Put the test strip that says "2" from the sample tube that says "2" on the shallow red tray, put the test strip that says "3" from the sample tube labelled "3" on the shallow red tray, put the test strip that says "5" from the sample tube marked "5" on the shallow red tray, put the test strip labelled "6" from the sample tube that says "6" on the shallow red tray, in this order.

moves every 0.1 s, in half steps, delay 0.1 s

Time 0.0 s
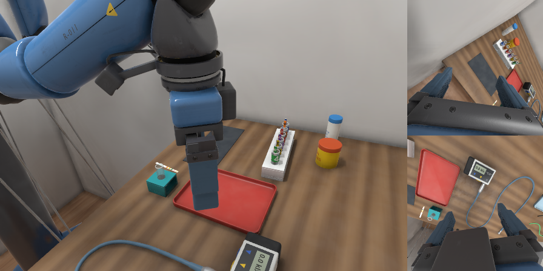C531 R495556317500600500514500401094e424523344 L483561453563575479519459411094e367532464

hold
R500504500 L500504500
R500516500e500516500 L500516500e500516500
R500532500e500534500 L500532500e500534500
R500544500e500542500 L500544500e500542500
R500548500e497542501 L500548500e498540499
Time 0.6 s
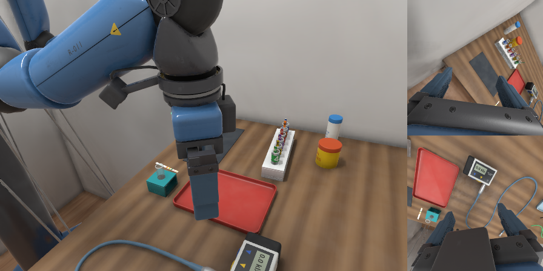C531 R495562317500600500514500401094e424527344 L483567453563575479519459411094e367535464

R500546500e497540501 L500548500e498540499
R500540500e500540500 L500540500e500540500
R500538500e500540500 L500538500e500540500
R500538500e500540500 L500538500e500540500
R500540500e500540500 L500538500e500540500
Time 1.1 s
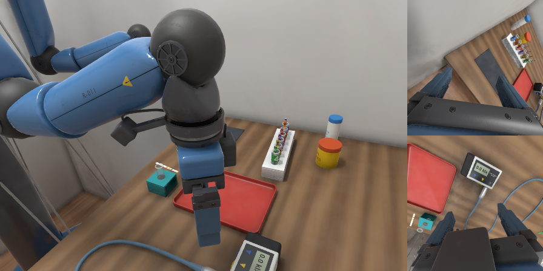C531 R495574317500600500514500401094e424538344 L483579453563575479519459411094e367547464

R500538500e500540500 L500536500e500540500
R500528500e503538499 L500528500e502540501
R500512500e503524499 L500514500e502526501
hold
hold
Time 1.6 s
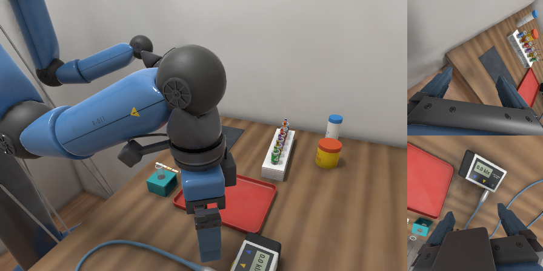C531 R496581317500600500514500401094e424548344 L483586453563575479519459411094e368557464

hold
hold
R508500514500504496460
R518498530498506493460
R530494550500510489460
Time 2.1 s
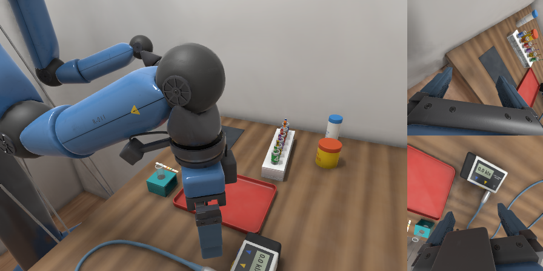C531 R497581320502600500512499401094e424548344 L483586453563575479519459411094e368557464

R541492567500516483500
R548492578499518480460
R551492581497518480460
R551490581498518478464
R550490583500518478500
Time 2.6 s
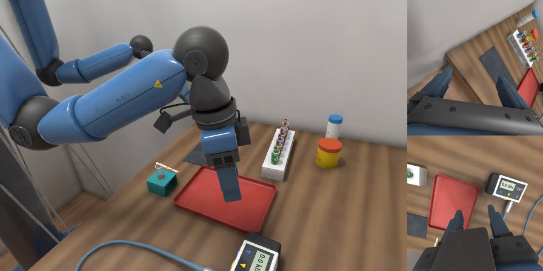C531 R509579340519598496496497400054e424549351 L483586453563575479519459411094e368557464

R551490581500518478500
R551488581500518478500
R551488581500518478500
R551490581499518480500
R551488581499518480500
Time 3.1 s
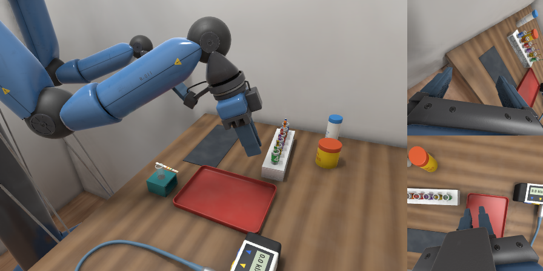C531 R523576363537593490478498403018e426548360 L483586453563575479519459411094e368557464

R549488580500518478500
R546490575500518478500
R541490567498516482500
R530490550499512487500
R518494532499506491500
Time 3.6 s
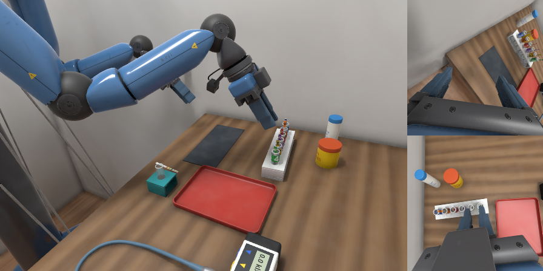C531 R535573383550584482462503408018e432545370 L483586453563575479519459411094e368557464

R510498514500502496500
hold
hold
hold
R503512497
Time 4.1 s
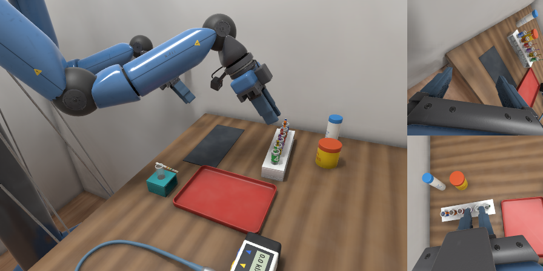C531 R537573386552583480460503408018e433543373 L483586453563575479519459411094e368557464

R507524492
R512534485
R513540483500502500500
R511538487
R509532493
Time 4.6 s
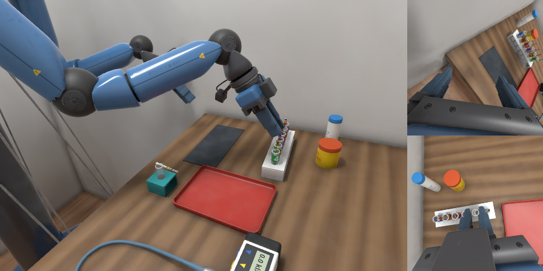C531 R540581383552583480459503409018e434543372 L483586453563575479519459411094e368557464

R506526496
R503522497500500500482
R503514499
R502506501
R500502500
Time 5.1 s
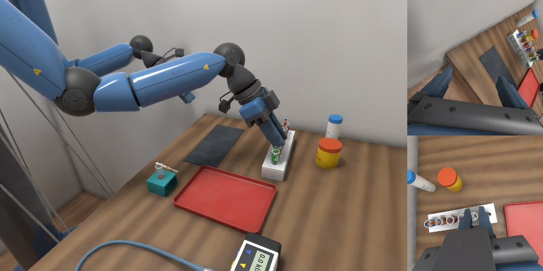C531 R541587382552583480459503409018e434543371 L483586453563575479519459411094e368557464

hold
hold
hold
hold
hold
